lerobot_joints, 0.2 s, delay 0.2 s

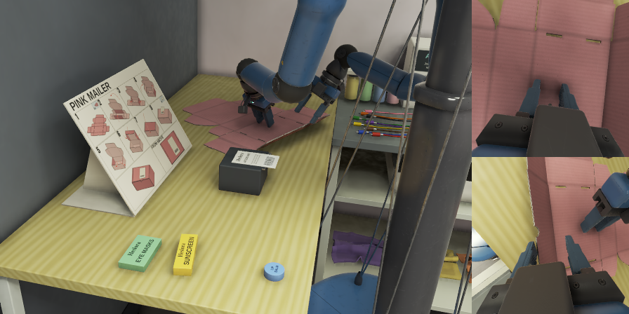R joints -8 -11 113 25 -85 -102, 405 -74 74, 22 46 -86, 89 27 37, 54. L joints -16 17 71 25 -75 -67, 539 -12 20, 11 -45 -89, -98 -18 -3, 37. Torso joints 697. Base. Camera -668 978 617, 73 -53 -43, -57 -82 3
{"right_j1.pos": -8.1, "right_j2.pos": -11.3, "right_j3.pos": 112.9, "right_j4.pos": 25.1, "right_j5.pos": -84.5, "right_j6.pos": -101.7, "right_grip.pos": 58, "left_j1.pos": -16.1, "left_j2.pos": 16.9, "left_j3.pos": 70.9, "left_j4.pos": 24.9, "left_j5.pos": -74.9, "left_j6.pos": -67.4, "left_grip.pos": 39, "t1.pos": 697.0, "forward.pos": 0.0, "left.pos": 0.0, "turn_left.pos": 0.0}

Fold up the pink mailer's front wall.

{"right_j1.pos": -8.6, "right_j2.pos": -5.3, "right_j3.pos": 108.0, "right_j4.pos": 25.4, "right_j5.pos": -81.9, "right_j6.pos": -101.8, "right_grip.pos": 32, "left_j1.pos": -16.1, "left_j2.pos": 18.1, "left_j3.pos": 67.0, "left_j4.pos": 25.0, "left_j5.pos": -73.9, "left_j6.pos": -68.3, "left_grip.pos": 43, "t1.pos": 695.2, "forward.pos": 0.1, "left.pos": 0.0, "turn_left.pos": 0.0}
